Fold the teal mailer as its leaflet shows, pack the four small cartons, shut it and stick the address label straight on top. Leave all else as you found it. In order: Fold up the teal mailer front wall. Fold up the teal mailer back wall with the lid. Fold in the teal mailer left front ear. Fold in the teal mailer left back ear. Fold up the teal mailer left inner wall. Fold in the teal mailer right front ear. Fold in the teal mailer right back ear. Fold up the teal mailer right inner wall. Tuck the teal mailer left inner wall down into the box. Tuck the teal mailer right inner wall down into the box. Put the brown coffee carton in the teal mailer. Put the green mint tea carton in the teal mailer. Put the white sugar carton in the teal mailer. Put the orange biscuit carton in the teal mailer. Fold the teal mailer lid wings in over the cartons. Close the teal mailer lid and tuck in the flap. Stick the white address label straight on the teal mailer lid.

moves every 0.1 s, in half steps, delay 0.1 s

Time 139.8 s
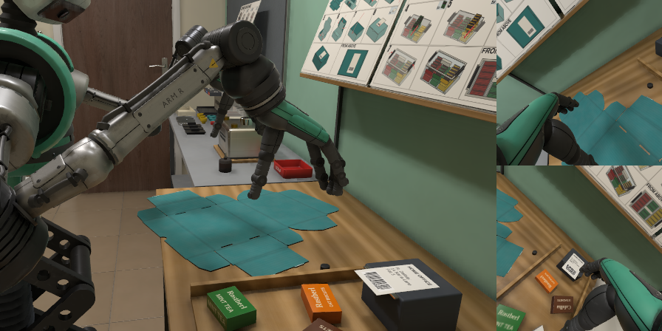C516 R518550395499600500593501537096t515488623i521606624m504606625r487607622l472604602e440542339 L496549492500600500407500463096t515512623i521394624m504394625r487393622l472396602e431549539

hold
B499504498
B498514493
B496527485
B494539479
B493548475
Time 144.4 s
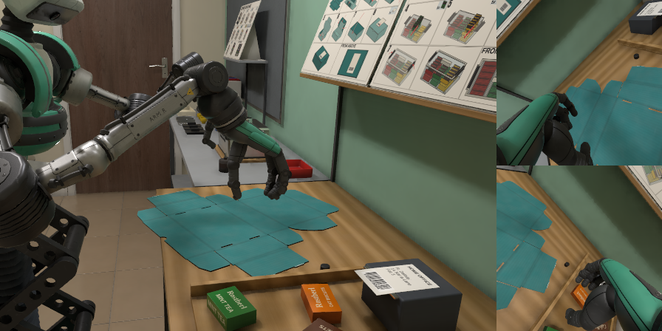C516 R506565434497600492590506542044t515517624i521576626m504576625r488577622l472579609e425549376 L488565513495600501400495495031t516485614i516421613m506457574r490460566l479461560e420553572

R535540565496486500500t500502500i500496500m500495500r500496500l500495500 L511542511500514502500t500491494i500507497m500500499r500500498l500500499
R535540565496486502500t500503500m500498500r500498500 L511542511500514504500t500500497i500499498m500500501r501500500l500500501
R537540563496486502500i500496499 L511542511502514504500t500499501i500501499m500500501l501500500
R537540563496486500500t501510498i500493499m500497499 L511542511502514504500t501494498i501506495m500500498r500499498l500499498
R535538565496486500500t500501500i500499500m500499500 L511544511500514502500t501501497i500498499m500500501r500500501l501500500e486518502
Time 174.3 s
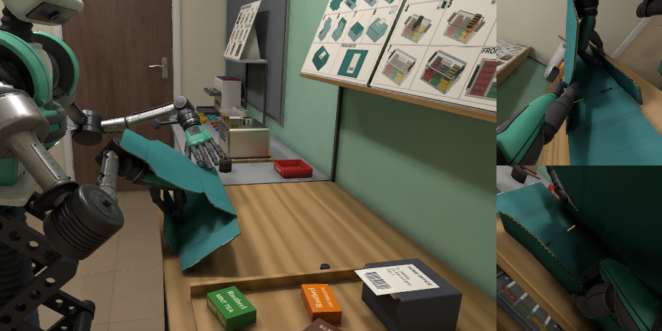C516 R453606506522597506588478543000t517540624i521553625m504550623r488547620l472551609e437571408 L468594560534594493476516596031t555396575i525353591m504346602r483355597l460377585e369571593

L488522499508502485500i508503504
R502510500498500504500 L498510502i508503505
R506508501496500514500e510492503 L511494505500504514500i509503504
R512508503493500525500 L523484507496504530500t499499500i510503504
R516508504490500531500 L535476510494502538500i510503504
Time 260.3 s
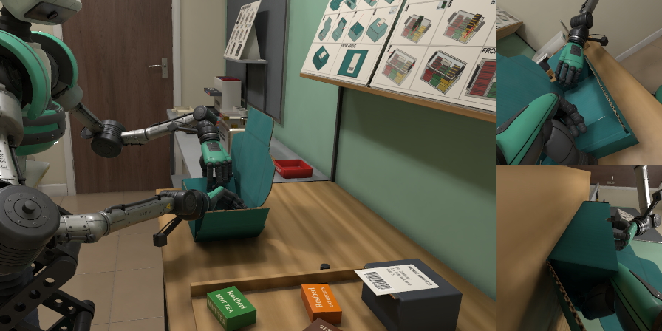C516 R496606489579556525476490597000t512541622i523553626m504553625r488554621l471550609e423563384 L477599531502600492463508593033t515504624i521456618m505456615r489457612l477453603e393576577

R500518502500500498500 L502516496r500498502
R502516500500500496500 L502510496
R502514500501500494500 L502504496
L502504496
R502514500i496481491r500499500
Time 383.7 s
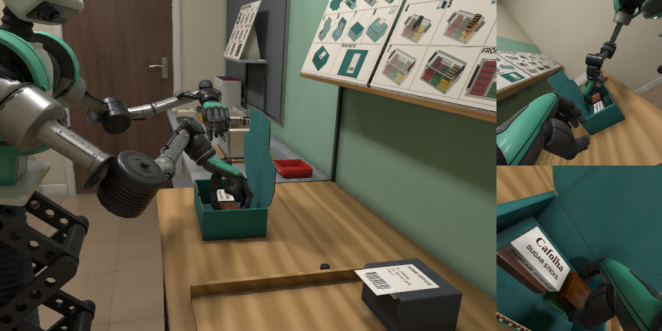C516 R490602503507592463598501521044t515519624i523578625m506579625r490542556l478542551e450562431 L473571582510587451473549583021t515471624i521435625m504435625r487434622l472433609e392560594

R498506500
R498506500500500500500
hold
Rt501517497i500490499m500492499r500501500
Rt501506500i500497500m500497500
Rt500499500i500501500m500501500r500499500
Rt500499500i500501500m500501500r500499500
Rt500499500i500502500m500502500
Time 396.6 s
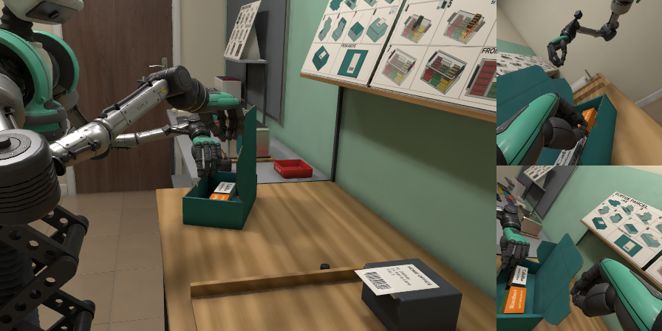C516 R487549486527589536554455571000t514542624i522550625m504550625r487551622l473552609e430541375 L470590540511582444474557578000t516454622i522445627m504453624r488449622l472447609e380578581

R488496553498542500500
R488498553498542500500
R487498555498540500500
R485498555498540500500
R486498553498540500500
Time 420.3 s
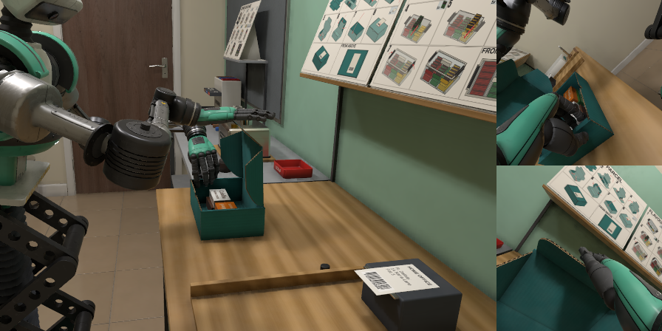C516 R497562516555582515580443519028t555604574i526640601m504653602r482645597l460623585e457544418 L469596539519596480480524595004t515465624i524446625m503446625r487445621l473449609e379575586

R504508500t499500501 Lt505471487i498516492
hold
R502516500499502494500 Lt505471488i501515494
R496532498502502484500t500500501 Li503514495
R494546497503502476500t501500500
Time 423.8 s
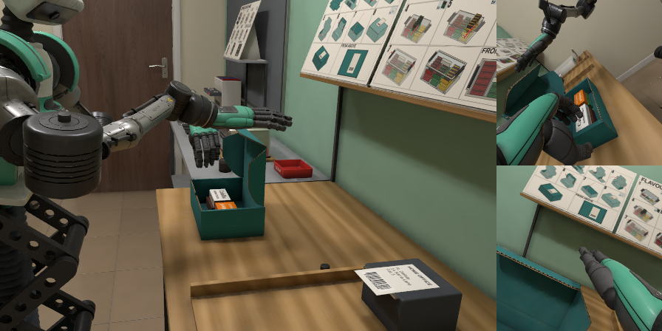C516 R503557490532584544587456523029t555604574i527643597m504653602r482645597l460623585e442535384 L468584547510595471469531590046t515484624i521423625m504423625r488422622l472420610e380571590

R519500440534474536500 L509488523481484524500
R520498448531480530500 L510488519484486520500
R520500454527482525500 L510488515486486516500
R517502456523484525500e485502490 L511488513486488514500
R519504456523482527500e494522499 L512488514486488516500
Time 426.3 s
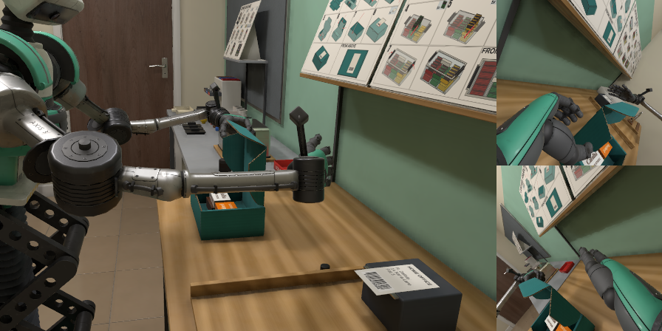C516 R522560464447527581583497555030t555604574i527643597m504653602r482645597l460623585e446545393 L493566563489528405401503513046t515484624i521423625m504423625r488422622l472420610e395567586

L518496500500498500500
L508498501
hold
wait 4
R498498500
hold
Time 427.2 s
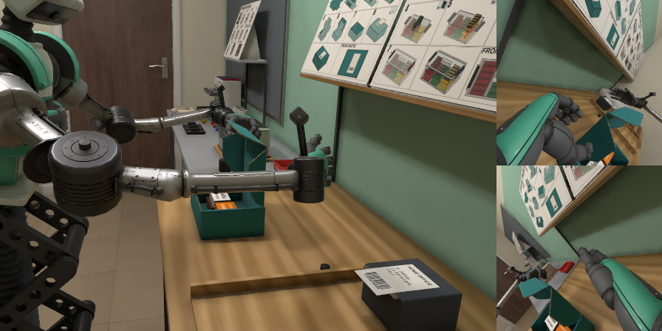C516 R521560464447527581583497555030t555604574i527643597m504653602r482645597l460623585e446545393 L496566563490527404401503512046t515484624i521423625m504423625r488422622l472420610e399565585

R498500500
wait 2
Rt503499501i500499502
Rt517485509i498492509m500495505r500499502l500500501
Rt522457527i496483516m500483514r502491509l502497504
Rt505428543i495468523m500465521r503479517l505492509
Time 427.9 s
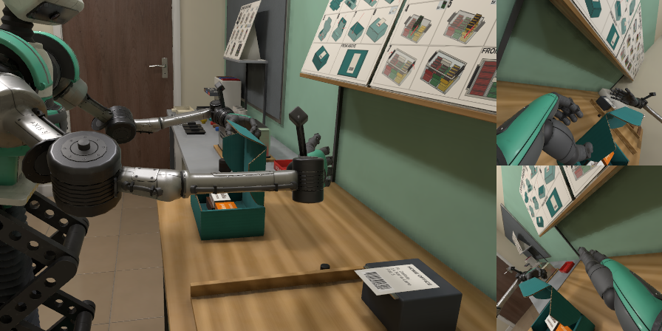C516 R521560464447527581583497555031t560601576i527642599m504652603r482645597l460623585e445545392 L496566563490527404401503512046t515484624i521423625m504423625r488422622l472420610e399565585

Rt464410542i496475517m500462517r504469520l509486514
Rt441421525i498484510m500475509r503480512l510485513
Ri499493504m500487503r502487506l507489509
Rt474478498i500493503m500494501r501490504l503495504
Rt490492498r501492503l501498502
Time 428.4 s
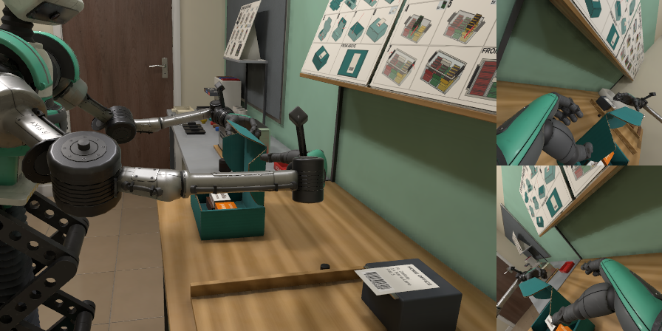C516 R521560464447527581583497555096t525496625i521611622m504611625r487615619l471607600e445545392 L496566563490527404401503512046t515484624i521423625m504423625r488422622l472420610e399565585

R500500504t496506500i500493502m500492500r501490502l501496502 L500500498
R497504510t498512501i500489502m500488500r500488500l501492504 L501500494
R496506518500500502500t499513501i500488501m500488500r500488500l501492504e499514508 L501500490
R496508520t500512500i500488500m500488500r500488500e499516510 L503498490
R496506520t500511500i500490500m500488500r500487500l501494503e501514510 L503498490500500502500
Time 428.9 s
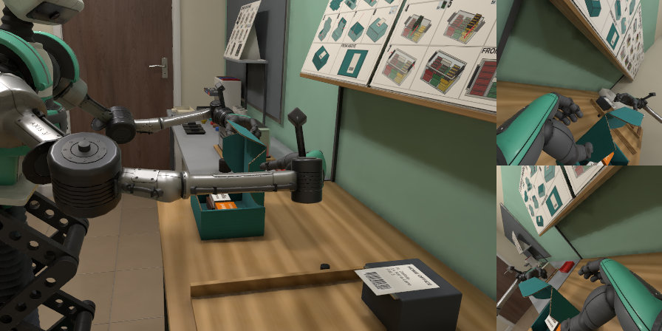C516 R521561466447527581583497555082t515500625i521596626m504597625r487598621l472598605e445546393 L497566562490527404401503512046t515484624i521423625m504423625r488422622l472420610e399566584

R496506518t500511500i500489500m499488500r500488500l500490503 L503500490
R496508518t500510500i500489500m499488500r500488500l500489502 L501500488
R498508518500500502500t500503500i500491500m500495500r500495500 L501500488
R498508518t500502500m500495500r500495500l500495500 L503498490
R498506520t500498500i500499500m501500500l500495500 L503500492500500502500
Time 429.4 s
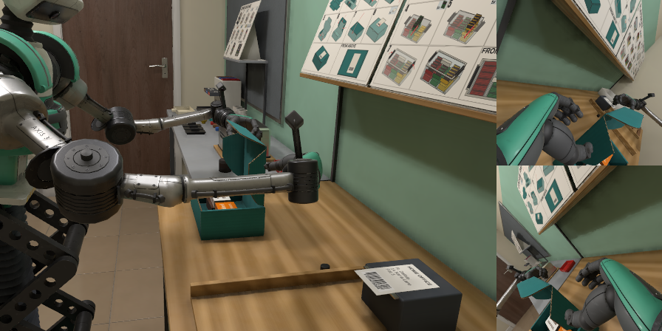C516 R520563471447527581583498555050t515514625i521580626m504580625r488580622l472585609e445548395 L497566560489527404401502512046t515484624i521423625m504423625r488422622l472420610e399566584

R496508520t500507499i500497499m500497499 L503498492
R496508520t499500500i500499500m500498500l500498500 L503498490
R496508518498500502500t500504500i500497500 L503498490
R496508518t500499500i500501500 L503500490
R496506518 L501500490500500502500
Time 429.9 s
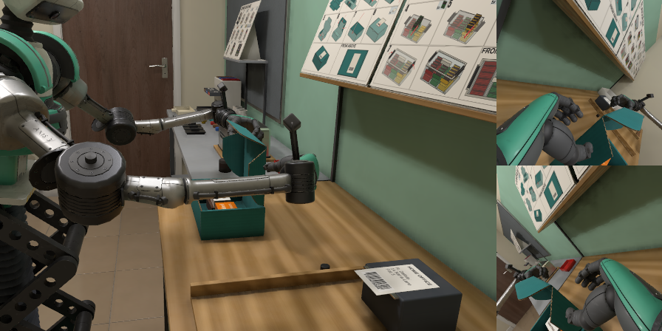C516 R519565476447526580583499555046t515516625i521576625m504577625r488578621l472580609e446550397 L498566557489527404401502512046t515484624i521423625m504423625r488422622l472420610e400566583

R496508520 L501500488
R498506520 L503500488
R498508518500500502500 L503500488
R498506514 L503498492
hold
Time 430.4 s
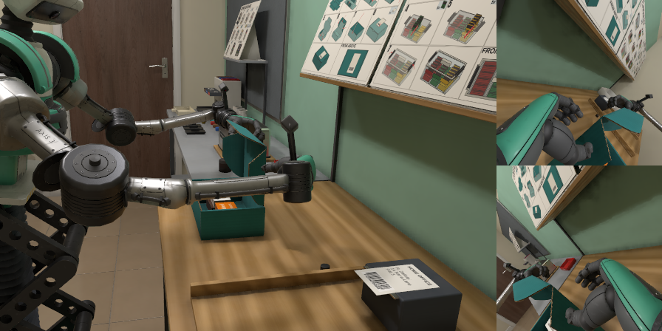C516 R518567481446526580583500556046t515516624i521577625m504577625r488578621l472580609e446551398 L499566555489527404401501512046t515484624i521423625m504423625r488422622l472420610e400567582

R498500502
hold
hold
R494498513 L501500490
R489498525 L502500480
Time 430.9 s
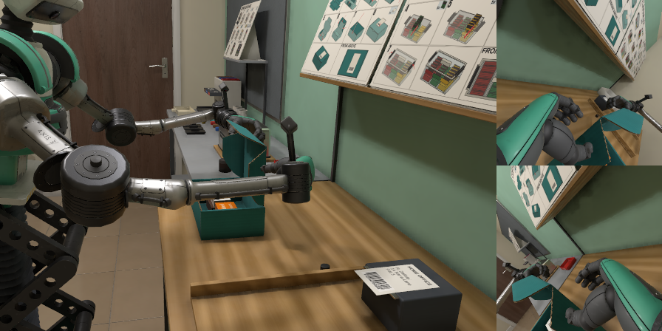C516 R518567482446526580583500556046t515516624i521577625m504577625r488578621l472580609e446551399 L499566554489527404401501512046t515484624i521423625m504423625r488422622l472420610e400567582

R482500530 L501500472
R479500528 L501500474
R477498527e493500489 L499500474
R477498525e495500489 L497498475
R480498530e496502496 L497498473
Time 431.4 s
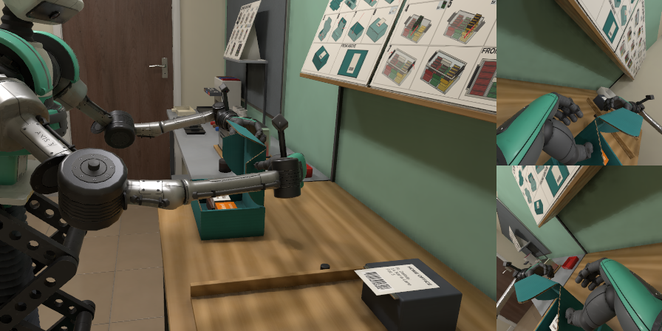C516 R514567488446526580583500555046t515516624i521577625m504577625r488578621l472580609e445552398 L500566548489527404401501512046t515484624i521423625m504423625r488422622l472420610e400569580

R484500530e498504502 L499500476
R489498521 L500500484
Rt501501500
R498500502 Lt500500501
hold
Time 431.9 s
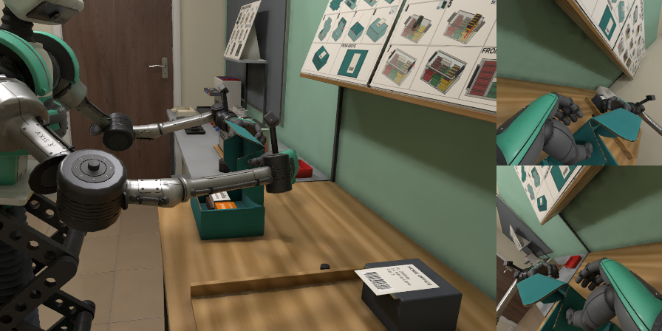C516 R511567494446526580583500556047t514516624i521577625m504577625r488578621l472580609e445553397 L500566544489527404401501512046t515484624i521423625m504423625r488422622l472420610e399570579

R496500500500500498500t502502500 L496500498
R478502497503500490500 L479500493501500492500t500499500
R460504495504500480500 L461502489504500482500
R453506492507500473500 L455506489505500472500e447530504
R457508493508500467500t501501501 L459508489508500467500
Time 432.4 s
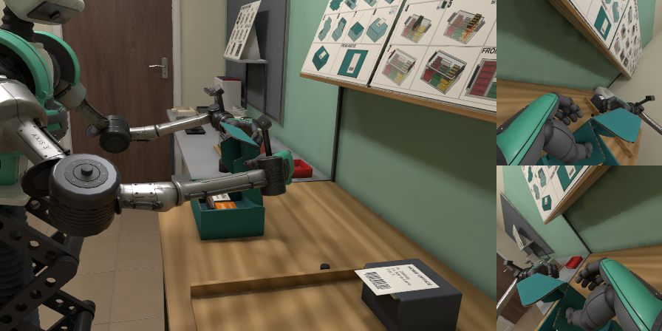C516 R507568493448529581583494556045t515517624i521577625m504577625r488578621l472580609e442554394 L496566543490529405401506512045t515483625i521423625m504423625r488422622l472420610e395573579

R462512494508500465500t501500501 L463514492508500465500
R466514494508498465500 L467514492508502465500
R466518494508496467500 L469518490508504465500
R468520496506494466500t499499500e474520495 L469518490510506465500t501501500i500501500
R470522498504492466500e482516500 L471520491512510467500
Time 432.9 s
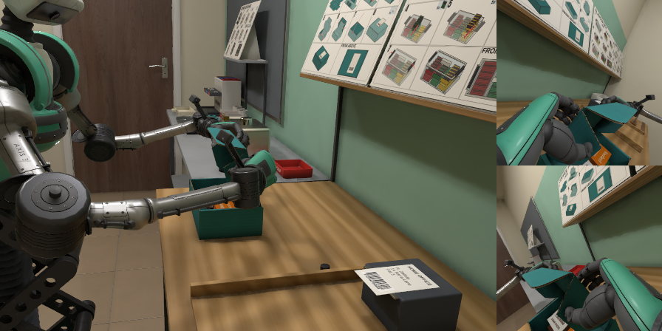C516 R498571491457537583576465555045t516517625i521578625m504577625r488578621l472580609e433560389 L487570540500537407407535514046t515483625i521422625m504423625r488422622l472420610e384580577

R474522499502490464500i500498500 L477520489514512469500
R478524499500488466500t499500499 L481522492514512469500t500500499i500502500
R480524502498488466500 L481522492516512470500
R482522502498488466500t498500499 L483522492517512472500
R482522502496486467500t498501500 L485522490519512472500i500502500
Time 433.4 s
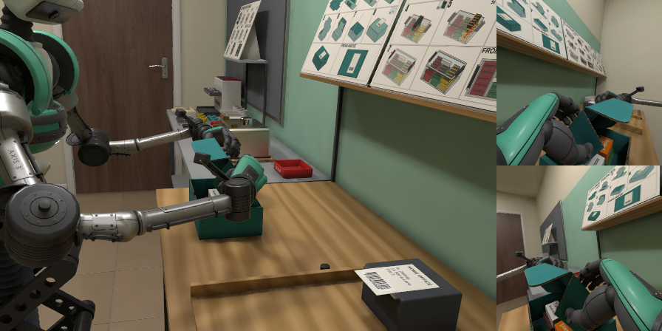C516 R492577490464548580557443560047t516516624i521578625m504577625r488578621l472580609e429564390 L481575538504548412423557528047t516484624i521422625m504423625r488422622l472420610e381582574

R484522502494486467500i499497501 L487522490519512472500
R487518505494488469500t499502500 L491520493519512476500t499498500
R492512503496492479500 L495512495514508486500
Rt500503500
Rt500504500i500498499
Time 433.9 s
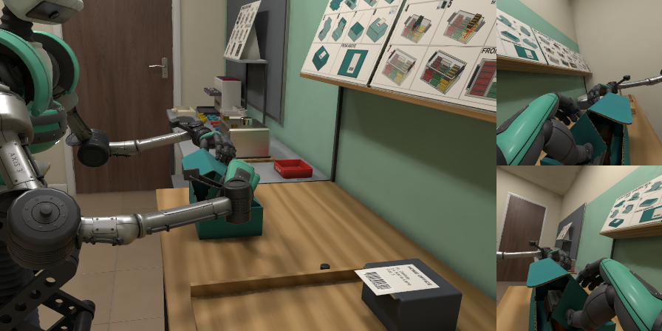C516 R488582490470560575534433567048t514514624i520577626m504577625r488578621l472580609e429566392 L478581537507560420440566544047t515485624i521423625m504423625r488422622l472420610e381582574

Lt500497501
R500498500t500502500i500501499m500503500r500502500l500502500
R504492486t501495500i501507500m500508500r500508500l500508500
R505484474498502500500t501488500i501513500m500512500r500512500l501509500
R503472472492508503500t501487500i501512500e496468463
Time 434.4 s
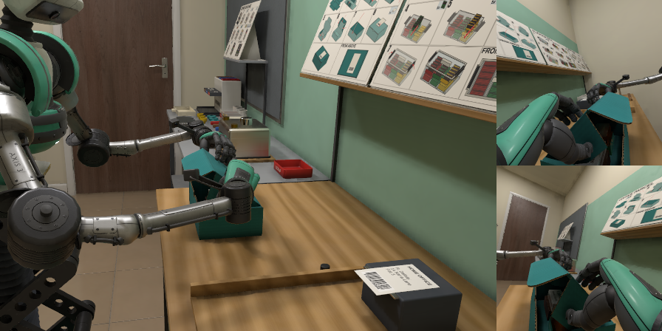C516 R488581489470560574533433567050t514514624i521579625m504580625r488580622l472583609e429566391 L478581537507560421440566545045t515483625i521423625m504423625r488422622l472420610e381582574

R500464480483514506500t500492500i500506500
R495458489477520507500t500498500l500502499
R490456497473524507500 Lt499499499
R490454503471526507500
R489454505471526509500
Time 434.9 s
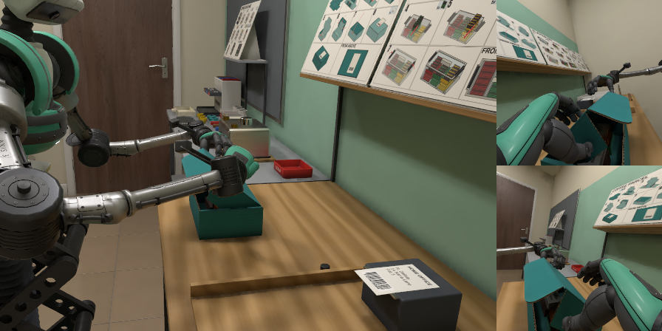C516 R488573485477570568545446571071t515503625i521590626m504589625r488590622l473591609e427554380 L478581537507560421440566545045t515483625i521423625m504423625r488422622l472420610e381582574

R489454507471526509500l500499501
R487456509471526509500
R486462516473526509500l500499500
R485470526473526509500l500501500 Lt500499500
R484484534471526509500 Lt501500500i500502499
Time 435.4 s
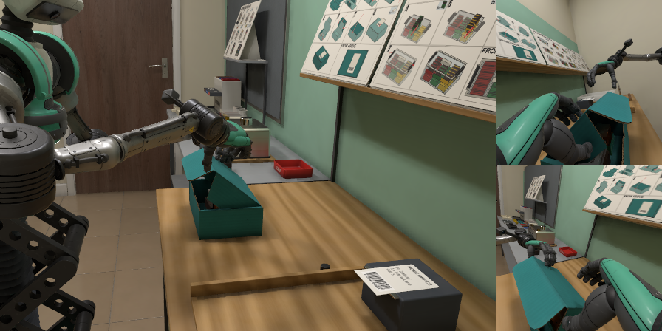C516 R485563486485584552564469570071t515504625i521590626m504589625r488590621l473590609e430538375 L478581537507560421440566545045t514483624i521423625m504423625r488422622l472420610e381582574

R483496540471526509500
R485504543471526509500
R487508543471526509500
R487510543469526508500
R487508543469526506500 Li499502500
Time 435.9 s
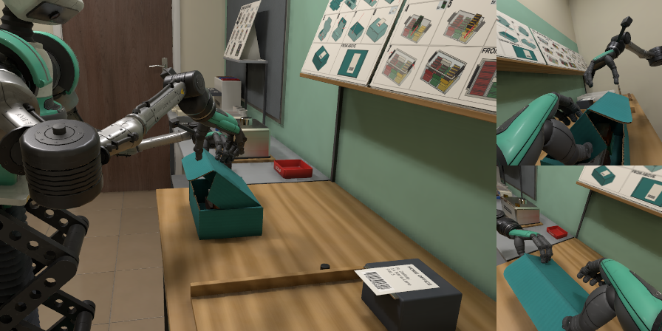C516 R482562495487594531581491559071t515504625i521590626m504589625r488590621l472592608e443539386 L478581537507560421440566545046t515483624i521423625m504423625r488422622l472420610e382582574

R485508543469526506500 Li499502501
R485510543471526507500
R487510543471526509500
R489510543471524509500 Li500502500
R489512543473522507500 Lt500500501
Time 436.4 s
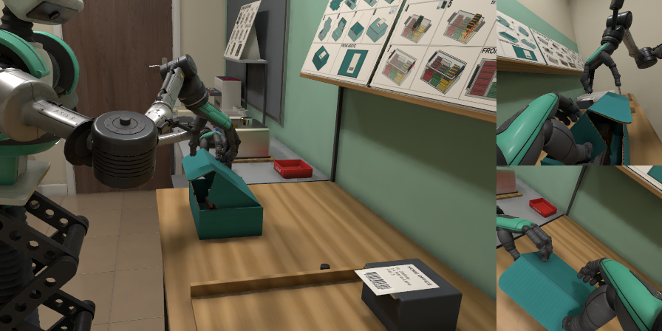C516 R478565505486599509592510538071t515504625i521590626m504589625r488590621l472592608e456539409 L478581537507560421440566545046t515484624i520423626m504423625r488422622l472420610e382582574

R489512543477518505500 Li501502500
R489512541486510502500
R492512537e505494543
R491520521500500496500e500502514
R493528505503500492500e498510496 Lt500499499i500503499
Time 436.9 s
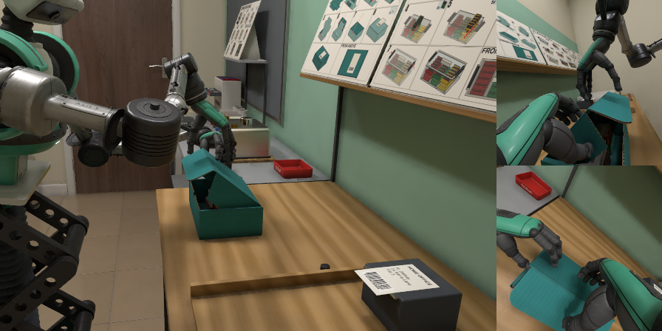C516 R475568516482598494595519523071t515504625i521590626m504589625r488590621l472592608e461537429 L478581537507560421440566545046t515484625i521423626m504423625r488422622l472420610e382582574

R492534497503500490500e495516487
R494534497503500490500
R494532499503500488500
R492532499503500490500
R494524497r500498500l500499501 Li500499500
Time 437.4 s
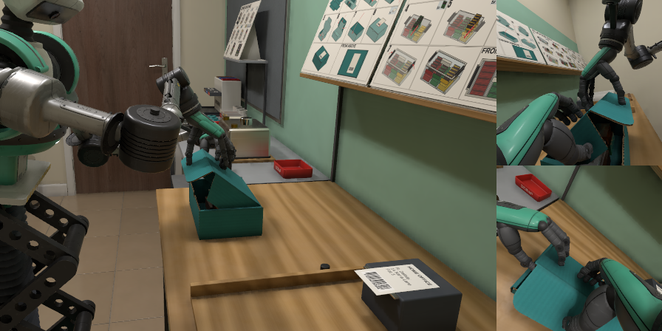C516 R474575516489599497597511524071t515504625i521590626m504590625r488590621l472592608e460540427 L478581537507560421440566545046t515484624i521424625m504423625r488422622l472420610e381582574

Rt500505500i500498500m500498500r500495500l500495501
Rt500508500i500496500r500501500l500501500 Lt501497500i500498500
R500504500m500498500r500497500l500501499
Rt500507500i500496500m500497500r500496500l500499499 Lt501496500
Rt500506500i500496500m500496501r500494500l500496500 Lt501497500m500501500r500501500l500499500
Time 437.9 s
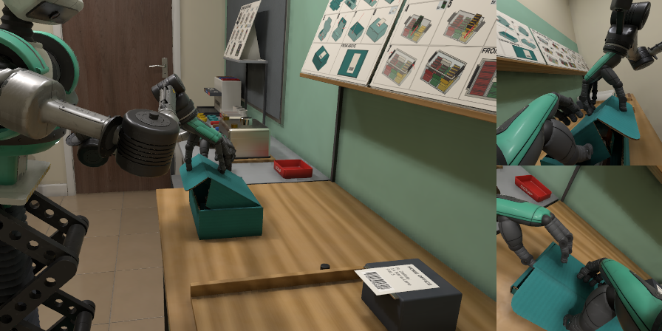C516 R474578516493600498597507524066t515507625i521588625m504589625r488589622l473589609e459541426 L478581537507560421440566545047t515485624i521423625m504423625r488422622l472420610e381582574

Rt500504500r500496500l499497499 L500494514502502496500t500499500i500504500m500505500r500505500l500504500
Rm500496501r500497500l499499499 L498488536505504493500l500504500
Rt500501500m500496500r500497500 L506488551510506485500m500505500r500505500
Rl500499499 L520498553515508476500i500504500m500505500r500505500l500504500
Rr500498500 L533506546520508470500m500505500r500505500l500504500
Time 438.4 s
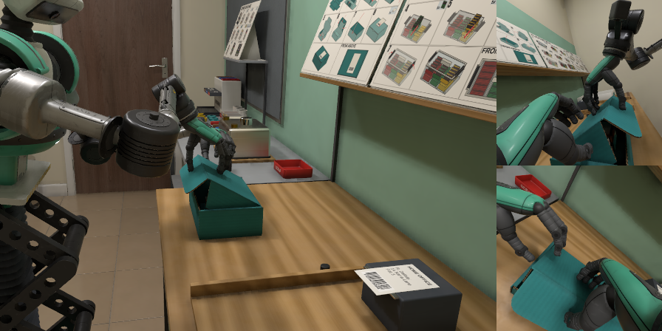C516 R474579516493600498597507524061t515510625i521585625m504588626r488581622l473582610e459541426 L478579543509563423445568549042t515485624i521427625m504428625r488427622l472424610e383580576

R500502498500500500500t500499500 L539512541522510470500i500503500m500505500r500506500l500504500
L542514537522510470500i500503500m500505500r500506500l500505500
L542514535522510470500i500503500m500505500r500506500l500505500
L542516535522510468500i500503500m500505500r500506500l500505500
R498500500 L544516537522510468500i500503501m500505500r500506500l500505500
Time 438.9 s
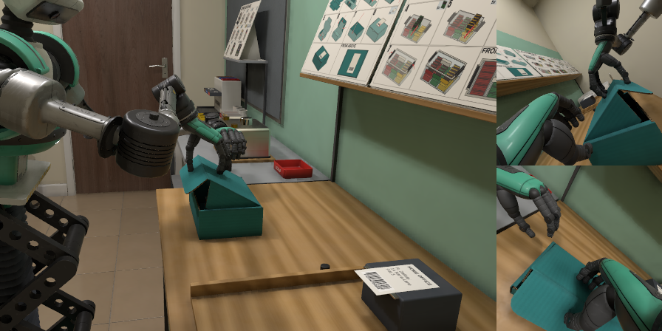C516 R474579516493600498597507524062t515509625i521585625m504587625r488580622l473581609e459541426 L489583554521572433468569565036t515484624i521432625m504436625r488436622l472430610e396573578

L544518533522508470500i500503501m500505500r500506500l500506500
Rt500496500i500504500m500503500r500511500l500506500 L545518527522508470500i500504500m500505500r500506500l500506500
Rl499511499 L541524509522510470500i500506500m500505500r500506500l500506500
Rt500496500 L534528482522510468500i500506500m500505500r500506500l500506500
Rm500501500 L527532461519506474500i500505500m500505500l500506500
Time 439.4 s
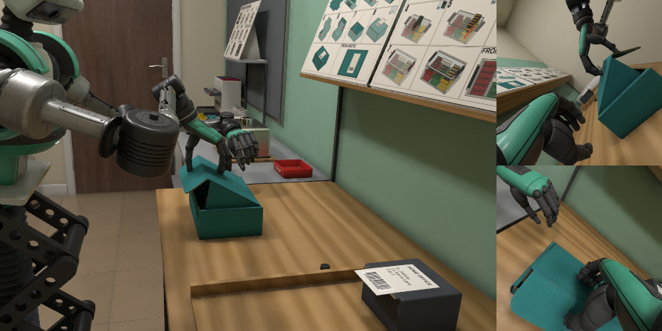C516 R474579516493600498597507524066t515507625i521588626m504589625r488588622l473587609e459541426 L501588562536575445492562578029t515484624i521437626m504443625r488445622l472439610e409562578

L522532452512504485500i500506500m500505500l500506500
L520526448505502495500i500506500
L519522446i500506500
L515518443t500492500i500502499
L513512441t501483498i499505497m500503498
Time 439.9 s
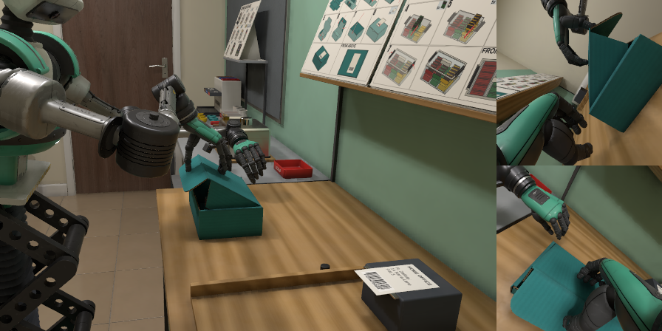C516 R474579516493600498597507524070t515505625i521589625m504590625r488590622l472592608e459541426 L507595550543575450503554584022t515484624i521446626m504449626r488449622l472447610e412563572

L513508439t500492500i500503500m499500500
L512506437t500492500
L507504438t500495501m500499501
L501504440t500493500
L497504453t500493500e489518491
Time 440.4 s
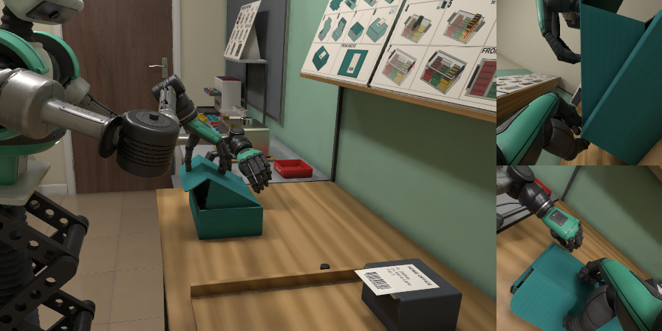C516 R474579516493600498597507524070t515505625i521589625m504590625r488590622l472592608e459541426 L510598535543575450503554584006t515471624i521450626m504450625r488449622l472447610e413567565

Lt500493500
hold
R500500500 Lt500494500
Lt500494500
R502508498501500492500 Lt500496499i500502499
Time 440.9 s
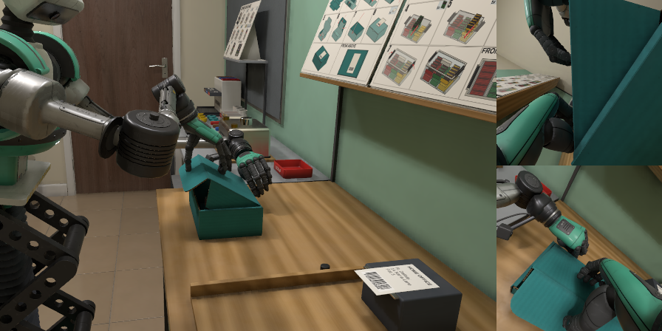C516 R474579516493600498597507524070t515505625i521589625m504590625r488590622l472592608e459541426 L510598529543575450503554584000t515462625i521450626m504450625r488449622l472447610e411569564

R506520499505500478500 Lt501487495i499507497m500503498
R512526501505498474500t500504500i500496500m500494500r500489500l501489501 Lt501490496i499506498m500502499
R520526504504498482500 Lt501495498i500501499m500501499
R529520508500500496500t500501500i500501500m500501500r500502500l500501500 Lt501496499
R535518508499500508500r500508500l500509499e501496506 Li500500499
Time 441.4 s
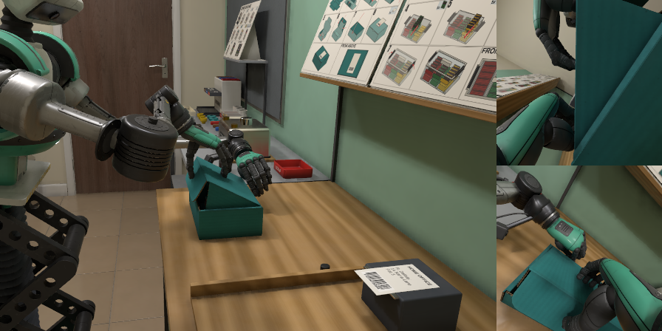C516 R476583517507600501597493525068t515504624i521586625m504586625r488582622l473583609e458543425 L510598529543575450503554584000t514459624i521451625m504451625r488449622l472447610e411569564

R526516505499500506500i500504500m500505500l500508499 Lt501496499
R506516501503500490500m500503500 L500500500t501496499
R488520497504500480500t500507501m500501500
R482520496505500478500t500508501m500499500
R486514496504500486500t500508501
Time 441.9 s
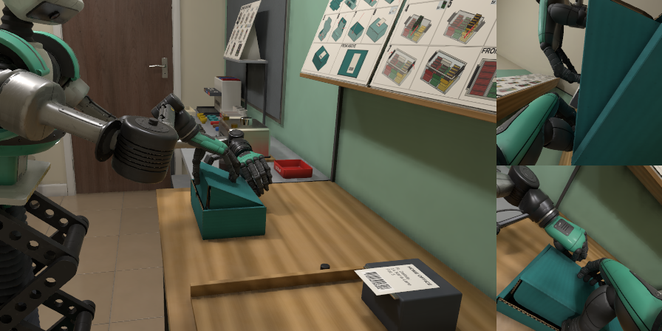C516 R480587518510599502596490525076t515500624i521590625m504591625r488590622l472592608e458544424 L510598529543575450503554584000t514461625i521452625m504451624r488449622l472447610e412569564

R492508497t501508500 Lt501496498i501499500
Ri500498500m500496500
Rt501507500
Ri500497500m500495500
R498498500497500510500m500494500 Li500498500
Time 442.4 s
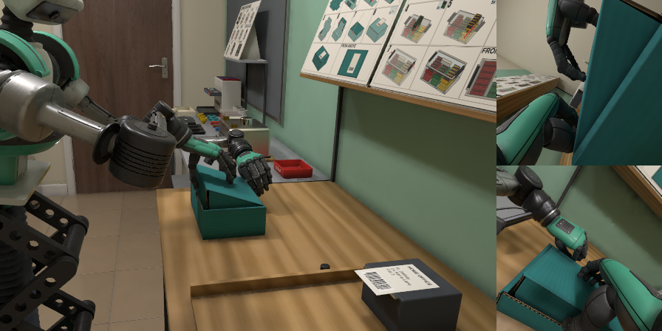C516 R478588517516599504596483524074t515503624i521591625m504593625r488590622l472592608e457545423 L510598529543575450503554584000t514461624i522452625m504451624r488449622l472447610e412569564

R494492499493500525500t501507500
R486496496492500533500t501508501i500497501m500493501
R479508493493500527500m500491501
R475524493496498516500i500496500e498504498
R476536495500498502500t500505500m500489500
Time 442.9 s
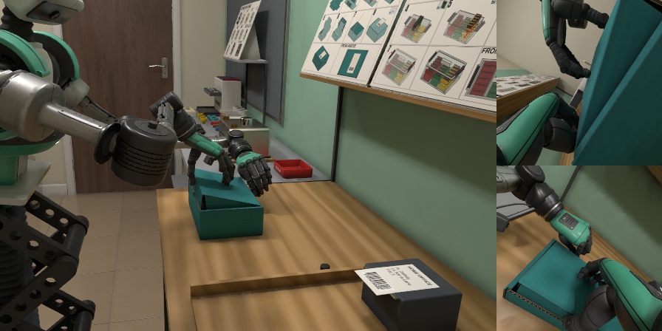C516 R475588516499600499597501525072t516505625i521590626m504594625r488590622l472592608e458545425 L510598529543575450503554584000t514461624i521452625m504451624r488449622l472447610e411569564

R482532496t500504500i500498500m500489500
R490520497500500500500t499497500i500502500
Rt499494500m500497500
R498504500i500503500m500499500
Rm501500500 Lt500497499
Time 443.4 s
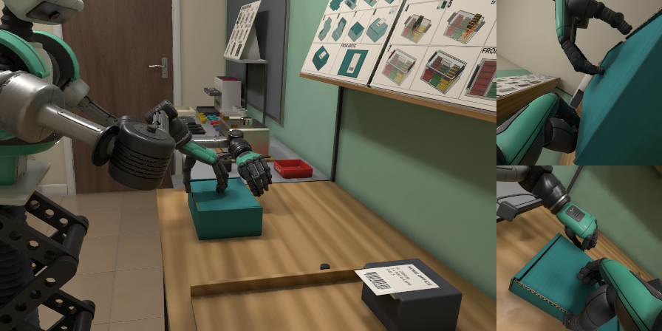C516 R473592516501600500597500526065t515506625i521588626m504585625r488590622l472592608e457546424 L510598529543575450503554584000t514461624i521452625m504451624r488449622l472447610e411569564

Rm500501500
R500500500500500500500i500502499m500502500
Rm500503500
Ri500502500
Ri500500501m500504500
hold
